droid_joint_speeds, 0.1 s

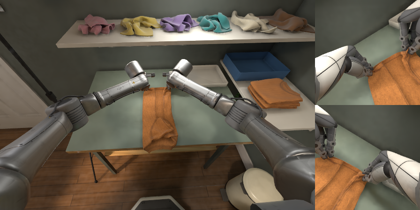R joints 51 26 -50 73 33 -62 54, 795 -120 839, -4 14 -99, 100 0 -4, 0, tips 17 41 136, 26 54 136, 7 55 136, -11 51 131. L joints 58 20 -61 67 34 -59 64, 796 29 839, -4 -13 -99, -100 1 4, 0, tips 17 -43 136, 27 -54 136, 7 -56 137, -11 -51 131. Torso joints 748. Base. Camera 135 -5 1443, 64 -4 -76, -6 -100 0

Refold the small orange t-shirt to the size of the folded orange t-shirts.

[-0.06, 0.07, 0.03, 0.23, -0.11, -0.08, 0.08, 1.00, 0.000, 0.000, 0.000, 0.000, 0.000, 0.000, 0.000, 0.000, 0.000, 0.000, 0.000, 0.000, -0.04, 0.08, 0.02, 0.21, -0.12, -0.07, 0.09, 1.00, 0.000, 0.000, 0.000, 0.000, 0.000, 0.000, 0.000, 0.000, 0.000, 0.000, 0.000, 0.000, -0.001, 0.000, 0.000, 0.00]
